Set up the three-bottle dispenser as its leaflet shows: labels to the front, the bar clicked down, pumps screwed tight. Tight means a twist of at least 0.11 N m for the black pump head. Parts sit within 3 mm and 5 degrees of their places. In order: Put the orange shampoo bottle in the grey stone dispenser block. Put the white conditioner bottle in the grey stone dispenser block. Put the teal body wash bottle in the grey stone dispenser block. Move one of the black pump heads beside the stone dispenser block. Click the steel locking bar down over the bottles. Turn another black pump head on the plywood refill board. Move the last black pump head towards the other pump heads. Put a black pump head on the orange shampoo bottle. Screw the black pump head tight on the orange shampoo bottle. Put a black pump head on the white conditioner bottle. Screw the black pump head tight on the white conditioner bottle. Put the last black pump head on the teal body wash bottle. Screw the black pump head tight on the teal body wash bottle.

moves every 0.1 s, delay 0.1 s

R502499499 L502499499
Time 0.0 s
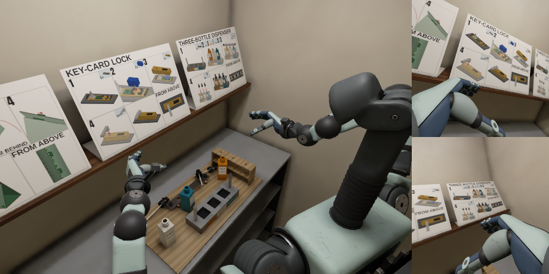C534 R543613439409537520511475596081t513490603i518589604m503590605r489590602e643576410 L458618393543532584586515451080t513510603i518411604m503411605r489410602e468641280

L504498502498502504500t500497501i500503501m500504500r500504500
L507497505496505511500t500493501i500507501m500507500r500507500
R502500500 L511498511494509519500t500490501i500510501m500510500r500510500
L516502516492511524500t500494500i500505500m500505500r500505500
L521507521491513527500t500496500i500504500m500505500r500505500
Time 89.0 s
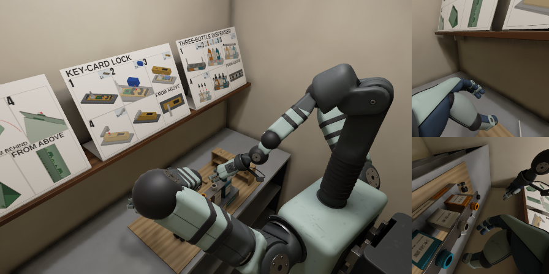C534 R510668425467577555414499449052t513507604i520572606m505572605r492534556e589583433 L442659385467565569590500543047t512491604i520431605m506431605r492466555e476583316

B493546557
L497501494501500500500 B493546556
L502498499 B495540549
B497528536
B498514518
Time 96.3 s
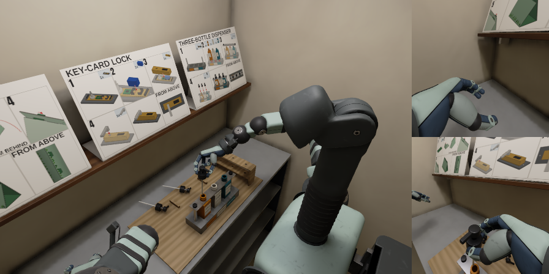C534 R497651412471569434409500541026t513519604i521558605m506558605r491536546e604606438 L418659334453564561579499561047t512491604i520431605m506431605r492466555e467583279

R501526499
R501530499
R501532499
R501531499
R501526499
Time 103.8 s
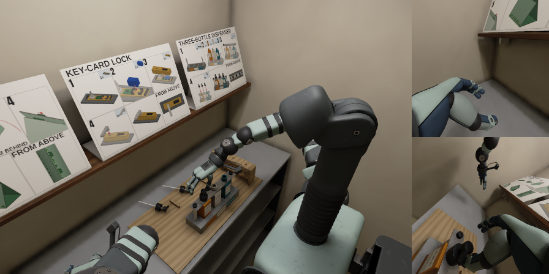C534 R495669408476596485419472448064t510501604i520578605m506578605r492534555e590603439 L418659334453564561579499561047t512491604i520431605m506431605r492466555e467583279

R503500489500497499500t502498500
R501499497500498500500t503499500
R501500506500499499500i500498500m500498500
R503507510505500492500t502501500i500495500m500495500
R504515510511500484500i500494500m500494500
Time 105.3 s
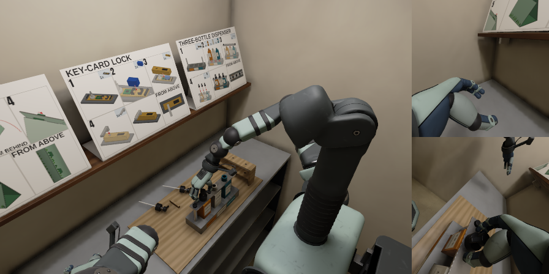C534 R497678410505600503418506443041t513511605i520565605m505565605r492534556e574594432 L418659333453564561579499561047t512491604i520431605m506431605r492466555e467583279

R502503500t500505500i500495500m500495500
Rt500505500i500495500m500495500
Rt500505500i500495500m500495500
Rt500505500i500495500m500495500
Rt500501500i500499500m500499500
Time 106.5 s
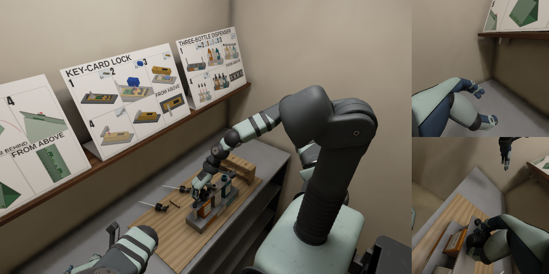C534 R497679410506600502411506455025t512519604i520557606m505557605r492534552e575594432 L418659333453564561579499561047t512491604i520431605m506431605r492466555e467583279

R501499500501517500500
R501500500501518500500r500500498
R501500500500518500500e498499499
R501499500500517500500
R501499501501517500500t507522494r500501498
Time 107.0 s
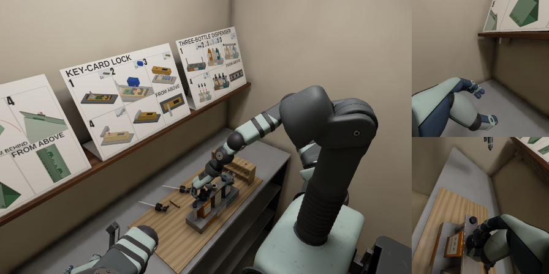C534 R497679410507600500401507486025t509519604i521556606m505557605r492534549e575592431 L418659333453564561579499561047t512491604i520431605m506431605r492466555e467583279

R501499501501518500500
R502499500500518501500
R502499500500517501500t509522493r500501499
R501499500500513500500
R501499500501508500500
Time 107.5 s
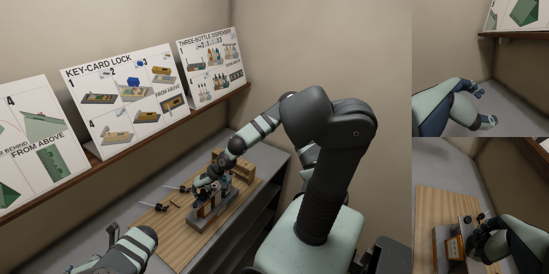C534 R497679410506600498402506518025t508519604i521556606m506557605r492535547e571588427 L418659333453564561579499561047t512491604i520431605m506431605r492466555e467583279

R502499500500506500500t511522494i497488496r500501500
R502499500500506500500
R502499500500507500500
R501499500500506500500t513523493
R501499500500504499500
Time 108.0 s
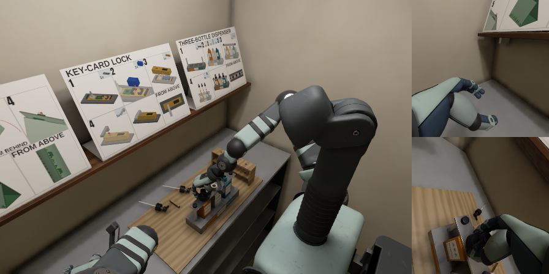C534 R497679410506600498404506529025t508519604i520556606m506557605r492536547e569587426 L418659333453564561579499561047t512491604i520431605m506431605r492466555e467583279

hold
R501499500500500500500
Rt515523493
hold
hold
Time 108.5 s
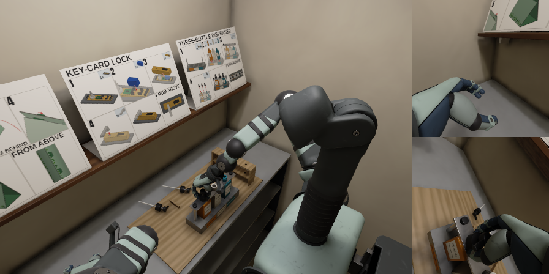C534 R496679411506600497405506529025t509519604i520556606m506557605r492536547e569587426 L418659333453564561579499561047t512491604i520431605m506431605r492466555e467583279

hold
R501499499500500500500t513522493
R501499499500496500500t507511498i499494498m500495498
R501498499500493500500t499500500i500499500m500501500
R502498499500495500500i500501500
Rt500499500m500501500
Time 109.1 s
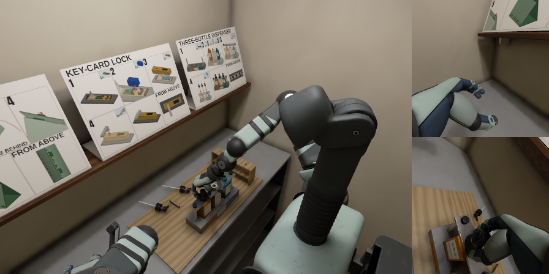C534 R496679411506600498403506522027t509517605i521557606m506557605r492536547e571588427 L418659333453564561579499561047t512491604i520431605m506431605r492466555e467583279

R501499499i500501500m500501500
R501498499t501499500i500501500m500502500
R501491500t501495500i499506500m500505500r500500501
R501482500t502499500i499503500m500502500r500499503
R500473500501497500500t502497500i500504500m500504500r500499504
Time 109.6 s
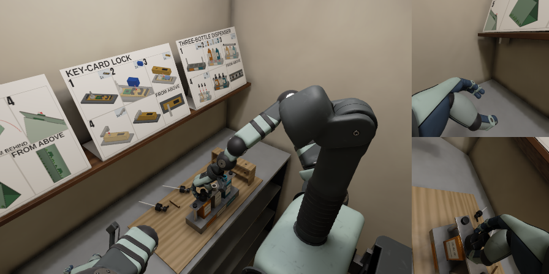C534 R496676411506600498403506522035t510514605i520561606m506561606r492536548e573586426 L418659333453564561579499561047t512491604i520431605m506431605r492466555e467583279

R498468500503492501500t502496500i500506500m500506500r500499504
R494475500506482502500t502493500i500509500m500509500r500499504
R489486501508473503500m500508500r500499504
R485495503510469505500
R482501504511469506500
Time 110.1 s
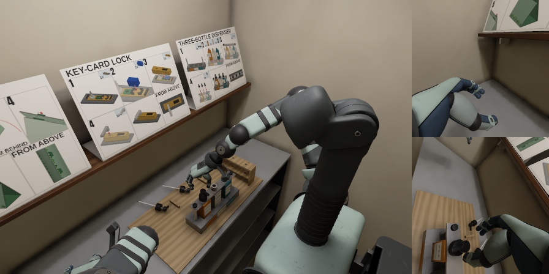C534 R492664411501600509400502491050t512508605i520570606m506571606r492534554e577584425 L418659333453564561579499561047t512491604i520431605m506431605r492466555e467583279

R480505504511470507500
R479507504511470508500e490517512
R478510505512470510500
R477513506512470511500
R475516506512471512500
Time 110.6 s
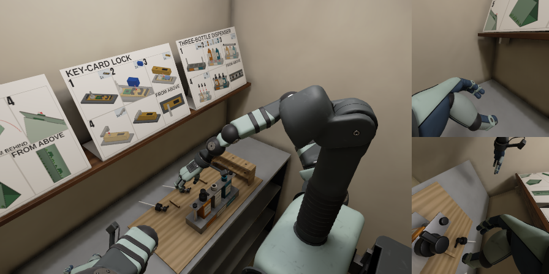C534 R479668414475594524422495438052t513507605i520571606m506572606r492534555e571593430 L418659333453564561579499561047t512491604i520431605m506431605r492466555e467583279

R473520507512472513500
R469527508512473514500
R466532509511475513500
R467539509508484509500
R470542508504493505500
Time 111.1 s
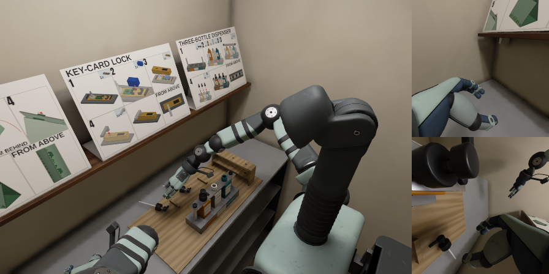C534 R461682419443579522462498408052t513507605i520571606m506572606r492534555e554609432 L418659333453564561579499561047t512491604i520431605m506431605r492466555e467583279

R478539506501497503500
R487531504
R495518502
hold
hold
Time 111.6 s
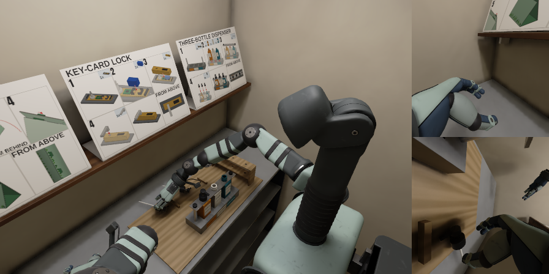C534 R452699421439577521466499406052t513507605i520571606m506572606r492534555e546622431 L418659333453564561579499561047t512491604i520431605m506431605r492466555e467583279

hold
hold
hold
hold
R502499501
hold
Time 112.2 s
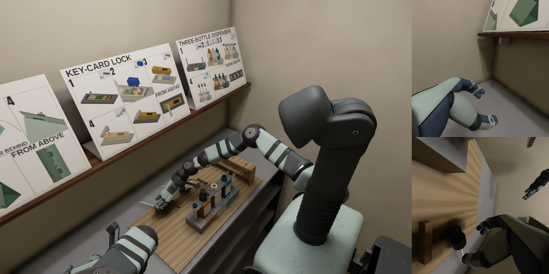C534 R452699421439577521466499406052t513507605i520571606m506572606r492534555e546622431 L418659333453564561579499561047t512491604i520431605m506431605r492466555e467583279

hold
R501499499
hold
R499505500501500500500
R496515501
R494522501501499499500t500504500i500499500m500496500
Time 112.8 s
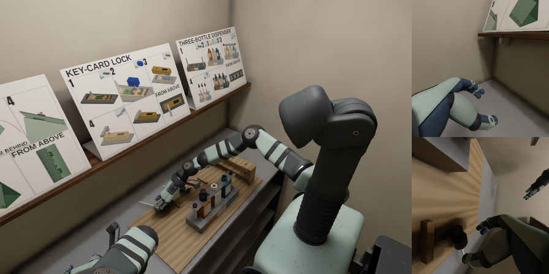C534 R451702422439576522466500406052t513507605i520571606m506572606r492534555e544624430 L418659333453564561579499561047t512491604i520431605m506431605r492466555e467583279

R494523502t500506500i500497500m500495500
R496516502m500495500
R499506500t500505500i500497500m500494500
Rt500504500i500496500m500494500
R501499500t500504500i500495500m500494500
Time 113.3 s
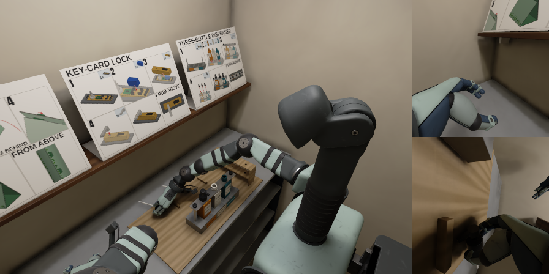C534 R449709422440577521467500406039t513514605i520567606m506564606r492534555e541630428 L418659333453564561579499561047t512491604i520431605m506431605r492466555e467583279

Rt500504500i500494500m500494500
Rt500504500i500493500m500494500
Rt500504500i500493500m500494500
Rt500499499i500493499m500499499
Rt500499500i500492499
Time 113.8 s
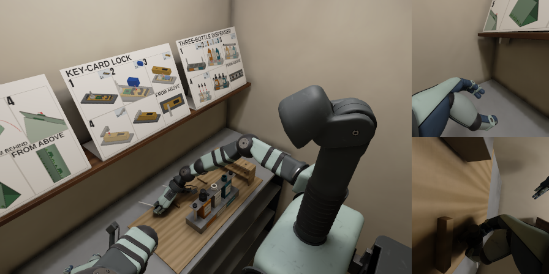C534 R448709422440577521467500406029t513516605i520558606m506558606r492534555e541630428 L418659333453564561579499561047t512491604i520431605m506431605r492466555e467583279

Rt500507499i500497499m500496498
Rt501517497i499495499m499492498r500500498
R502495500t501516497i499497499m499493499
R502488500t501516497i499494498m500493498r500500498e504498504
R503479500498502499500i499493498m500492497r500500498e507491505
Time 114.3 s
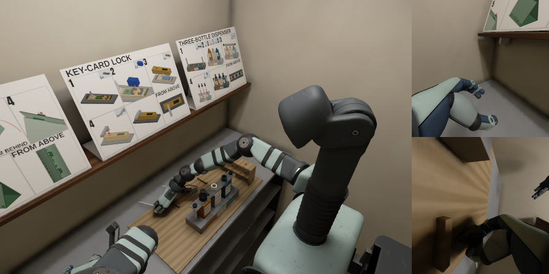C534 R448707423440577522467501406027t513518604i520557606m505557606r492534553e542629429 L418659333453564561579499561047t512491604i520431605m506431605r492466555e467583278

R506471499493506497500m500491497r500500498e509483505
R511463500488511495500r500500498e515476507
R520462501483516492500r500500498
R526461501479519491500t501517496r500500498
R531460502477520490500t501519495i499492498m500490496r500500498
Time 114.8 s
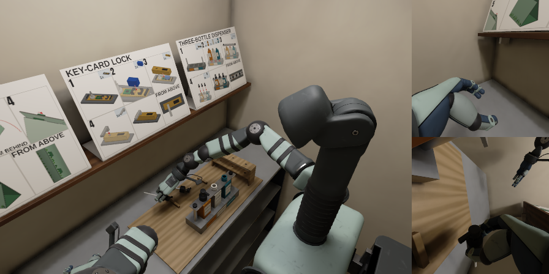C534 R456689423454588513445483418027t513517605i520556605m505557606r492534550e553617434 L418659333453564561579499561047t512491604i520431605m506431605r492466555e467583279

R534460502477520490500t501521495i499491498m499489496r500501498
R535461502477519489500t502521494i499490497
R536462502477518489500r500501499
R536463503477519489500r500501499
R537465503477518489500
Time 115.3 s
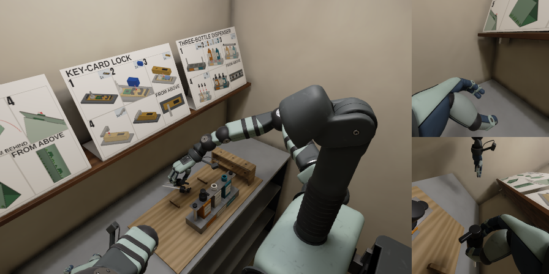C534 R476668424473595486416470456026t513518604i520556605m505557606r492536548e576607439 L418659333453564561579499561047t512491604i520431605m506431605r492466555e467583279

R537466503476518490500e541500503
R537468502476518490500e540502501
R537470502476517489500e538503499
R535473502476517489500e535506498
R534477502475517489500
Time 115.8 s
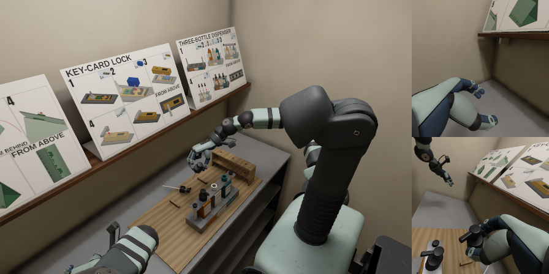C534 R496651425482586452402479500026t513518604i520556605m505557606r492536547e599608440 L418659333453564561579499561047t512491604i520431605m506431605r492466555e467583278

R531484502475516489500
R527491502475516489500t500520494m500488495
R520501501479513490500
R512510501487508494500
R505512500494504497500
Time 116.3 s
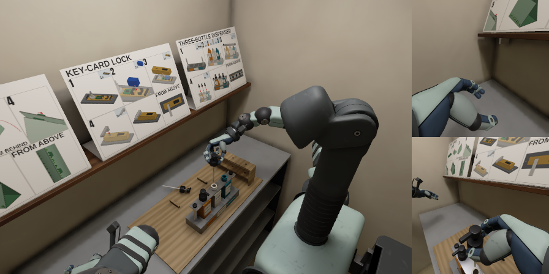C534 R508648425480565426404503528026t512518604i520556605m505556605r492536547e612615439 L418659334453564561579499561047t512491604i520431605m506431605r492466555e467583278

hold
R500501498499500499500
R501499498
R501499499
R501500499502500501500
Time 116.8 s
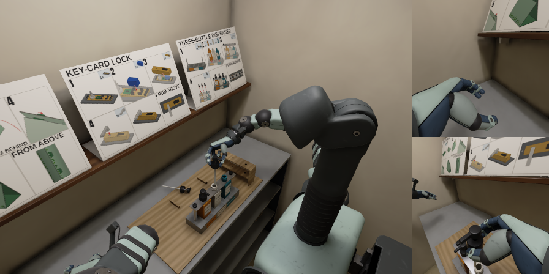C534 R509649425480563425405505530026t512518604i520556605m505556605r492536547e612616439 L418659334453564561579499561047t512491604i520431605m506431605r492466555e467583278

R500502498505501501500
R499506497506502500500
R499514497506501500500
R500522497505501501500
R501528498
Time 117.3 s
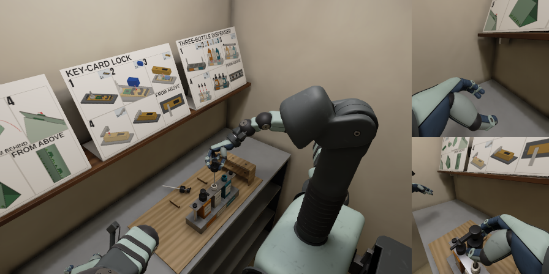C534 R508656424478570432405501532026t512518604i520556605m505556605r492536547e612617439 L418659333453564561579499561047t512491604i520431605m506431605r492466555e467583278

R501531499
R501532500
R500529500
R500524499500500500500
R501516498
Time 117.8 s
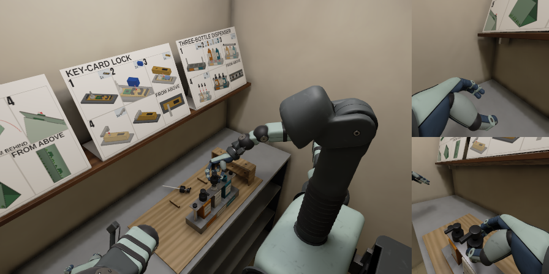C534 R508672425478570432405501532026t512518604i520556605m505556605r492536547e611621441 L418659334453564561579499561047t512491604i520431605m506431605r492466555e467583279

R501506499
hold
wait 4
R500499498t502521495i498492498m500488495
hold
R500499498
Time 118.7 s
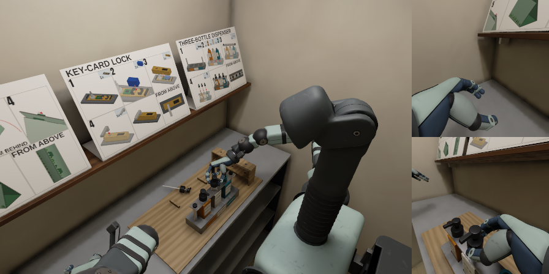C534 R508674425477570432405501532026t512518604i520556605m505556605r492536547e610621441 L418659334453564561579499561047t512491604i520431605m506431605r492466555e467583278

hold
hold
hold
R501501500500499500500
R501502500499499500500
R501503500
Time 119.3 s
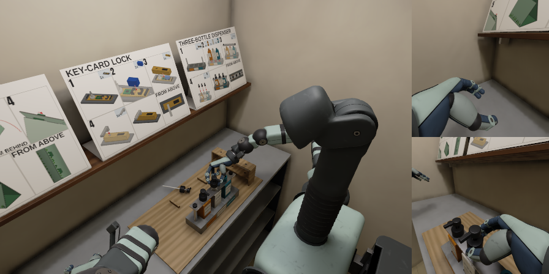C534 R508675425478569431405501531026t513518604i519556605m505556605r492536547e610621441 L418659334453564561579499561047t512491604i520431605m506431605r492466555e467583278

R501503500
R501504499
R501504499
R501504499
R501504499
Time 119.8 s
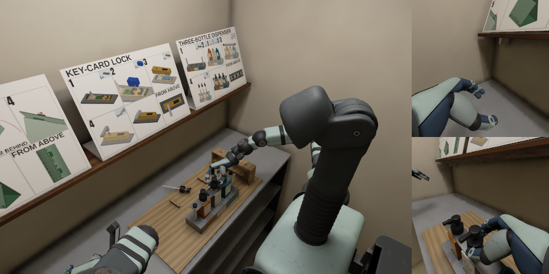C534 R508677425478569431405501531026t513518604i519556605m505556605r492536547e609622441 L418659334453564561579499561047t512491604i520431605m506431605r492466555e467583278

R501503499
R500502499
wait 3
Rt500511498i500496499m500494497
R501500499t499500500i500500501m500499500
R501499499t500499500i500501500m500501500
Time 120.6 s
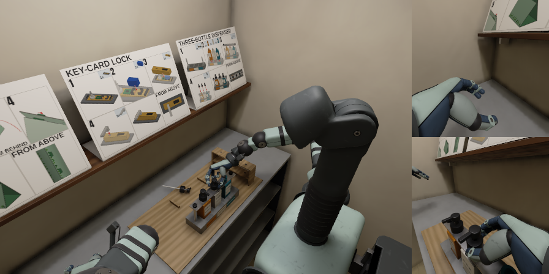C534 R508678425478569431405501531029t513516605i519557606m505557605r492536547e609622441 L418659334453564561579499561047t512491604i520431605m506431605r492466555e467583279

hold
Ri500501500m500501500
R501498500t500499500i500501500m500501500
R502492502501500501500t500496500i499505500m500505500
R502486505503500501500t500492500i500509500m500510500r500499504
R500483504513501500500t500491500i500511500m500511500r500498505
R499484501524503499500t500491500i501512500m500511500r500498506
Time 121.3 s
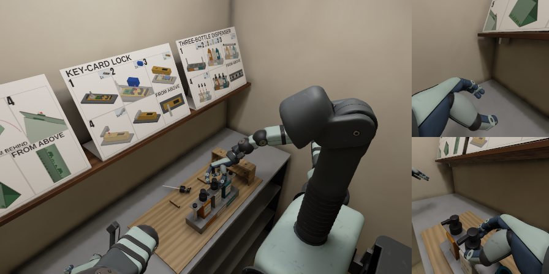C534 R508674427477572434405499532042t513510605i519564606m505565605r492535549e611620440 L418659334453564561579500561047t512491604i520431605m506431605r492466555e467583278

R498487498530504500500t500491500i501511500m500511500r500499504
R497490497531504500500t500495500r500500503e497489499
R497491497531504500500m500504500e492487500
R497491498531504500500
R497493498526504500500
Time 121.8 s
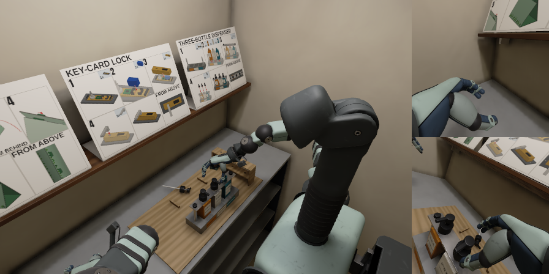C534 R507669428474595484408480533064t513501605i520577606m506578605r492534555e609612439 L418659333453564561579499561047t512491604i520431605m506431605r492466555e467583279

R498495498519503500500
R500497498511501500500
R501498499
hold
hold
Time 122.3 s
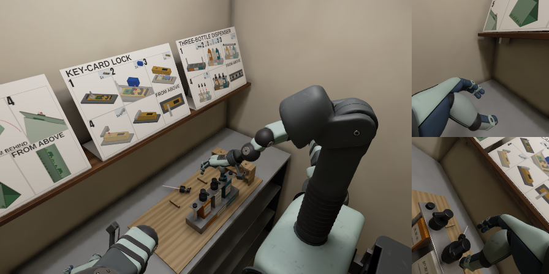C534 R506667428473596508409472530064t513501605i520577606m506578605r492534555e605608439 L418659333453564561579499561047t512491604i520431605m506431605r492466555e467583279

hold
hold
R500500499
hold
R501500499
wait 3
R500499492500499499500
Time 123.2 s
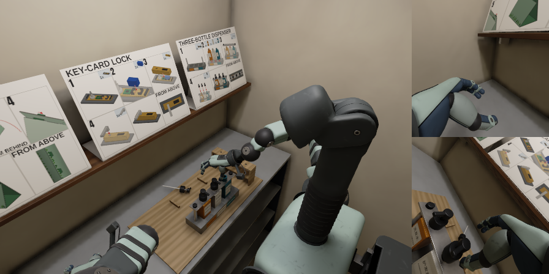C534 R506668428473596508409472530064t513501605i520577606m506578605r492534555e604608439 L418659333453564561579499561047t512491604i520431605m506431605r492466555e467583279

R498499485500496499500
R493499481500494500500
R488500481500493500500
R483500487500492500500
R480500494500492500500
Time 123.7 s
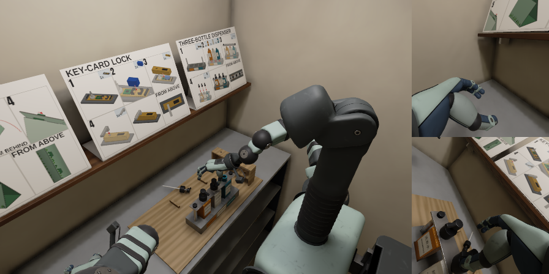C534 R501668420474596505406473519065t511500605i520577606m506578605r492534555e598605439 L418659334453564561579499561047t512491604i520431605m506431605r492466555e467583279

R481500503500493500500
R484499511500493501500t501502500
R492499516500492501500t501503500
R500500518500492500500t500504500
R509500516500492500500
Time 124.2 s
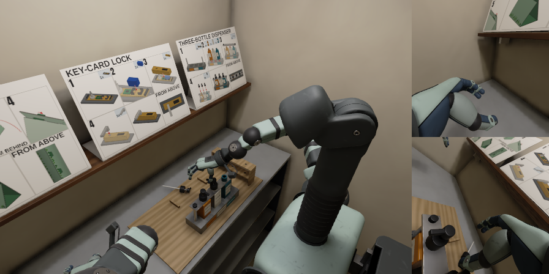C534 R494668425473596501404473505064t515501605i520577606m506578605r492534555e596608440 L418659333453564561579499561047t512491604i520431605m506431605r492466555e467583279

R515500513500492500500t497502500
R520500506500493500500
R522500498500493500500t497498500
R520500488500492500500
R515500482500492500500t499496500
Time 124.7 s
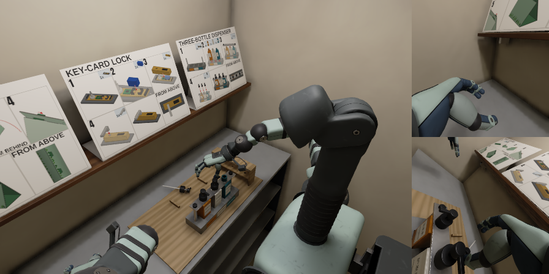C534 R503668427473596497404473492061t511504605i520577606m506578605r492534555e608613440 L418659334453564561579499561047t512491604i520431605m506431605r492466555e467583279

R507500478500492500500t500496499
R500500476500492500500t501496499
R491500478500492500500
R485500483500493500500t503498500
R481500491499493500500e476496504
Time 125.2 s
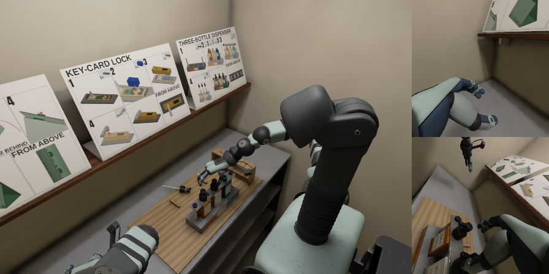C534 R502668416473596493406473478066t510499604i520577606m506578605r492534555e604611440 L418659334453564561579500561047t512491604i520431605m506431605r492466555e467583279

R480500499499492500500t503501501e477498504
R484500508500492500500t502502501e482499503
R489499514500492500500t501504501
R498499517500493500500
R506500518500493501500t498504500
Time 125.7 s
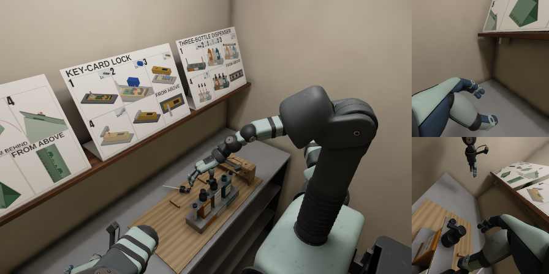C534 R494668421475596489411473464064t516501605i520577606m506578605r492534555e596610441 L418659333453564561579499561047t512491604i520431605m506431605r492466555e467583279

R513500515500492501500
R519500510500492500500t496499499
R522500501500492500500
R523500493500493500500t497496499
R518500488500494500500t499496500
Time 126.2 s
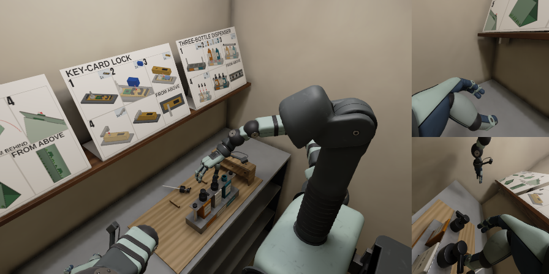C534 R504669424476596485417472452061t511504604i520577606m506578605r492534555e603613441 L418659334453564561579499561047t512491604i520431605m506431605r492466555e467583279

R512500485500494500500t501496500
R506500486500495499500t502497500
R503500490500497499500
R501499497500498500500t503499500
R501500505501499499500i500501500m500498500
